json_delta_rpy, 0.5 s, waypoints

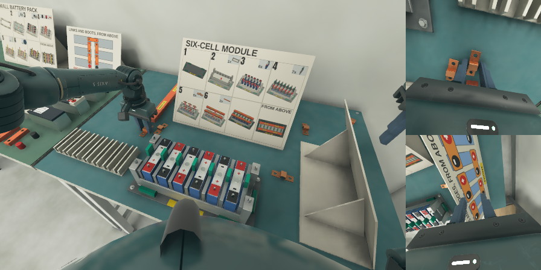R 302 -401 232, 0 0 -100, -49 -87 0, 33. L 600 168 13, 0 0 -100, 48 88 0, 27. Base. Head -5 47. Camera 109 -7 492, 68 -6 -73, -8 -100 0

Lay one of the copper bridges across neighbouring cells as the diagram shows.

{"right": {"position": {"x": 0.2, "y": 0.1, "z": 0.2}}, "left": {"position": {"x": 0.0, "y": -0.1, "z": 4.7}, "grip": 0.00}, "base": {"forward": -0.1, "left": 0.0, "turn_left": 0.0}}
